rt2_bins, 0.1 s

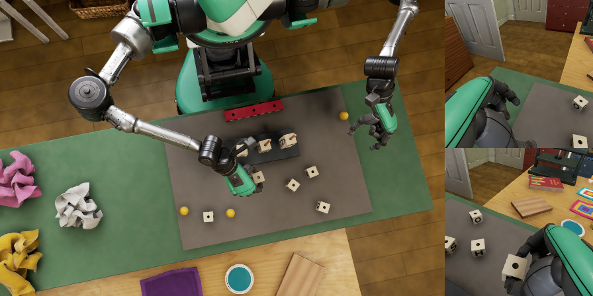R 586 -5 917, -6 49 -87, 99 14 1, 16, tips 15 24 124, 16 65 126, 6 44 64, -10 41 57, -21 41 52. L 534 308 988, 35 -38 -86, -73 -69 0, 39, tips 15 -10 124, 15 -83 126, 6 -44 74, -10 -41 66, -21 -40 59. Base. Camera 602 -119 1865, -13 3 -99, 19 98 0

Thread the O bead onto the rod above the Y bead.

0 127 128 136 129 127 114 252 128 128 128 128 128 128 128 128 128 128 128 128 128 128 128 141 120 119 128 127 136 151 128 128 128 128 128 128 128 128 128 128 128 128 128 128 128 128 128 128
